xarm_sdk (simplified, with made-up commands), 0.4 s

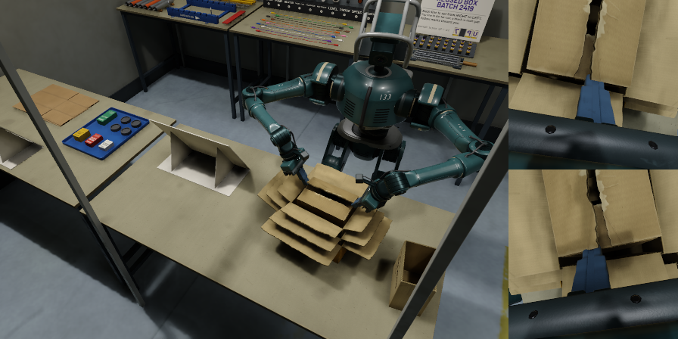R 472 -104 198, -1 52 -86, 99 -10 -7, 0. L 494 99 195, -11 -51 -85, -99 12 6, 0. Base. Camera 1374 221 1170, -62 -38 -69, -49 87 -4
right.set_servo_cartesian([472.4, -104.0, 198.0, -175.5, -30.9, 82.1])
right.set_gripper_position(0)
left.set_servo_cartesian([494.4, 98.9, 194.7, 175.9, -31.2, -94.6])
left.set_gripper_position(0)
base.move(0.0, 0.0, 0.0)

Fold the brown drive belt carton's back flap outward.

right.set_servo_cartesian([457.2, -97.4, 222.3, -168.6, -31.3, 78.5])
right.set_gripper_position(3)
left.set_servo_cartesian([478.9, 93.8, 219.7, 168.8, -31.7, -91.1])
left.set_gripper_position(2)
base.move(0.1, 0.0, 0.0)
